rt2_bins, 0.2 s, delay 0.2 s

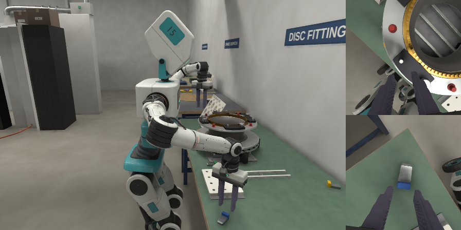R 367 -400 60, 0 0 -100, -83 56 0, 41. L 280 261 314, 0 0 -100, 87 -49 0, 32. Base. Camera 215 -1169 665, -8 96 -28, 100 9 -1

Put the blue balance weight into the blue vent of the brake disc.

0 128 127 115 128 128 128 173 128 128 128 128 128 128 190 128 128 128
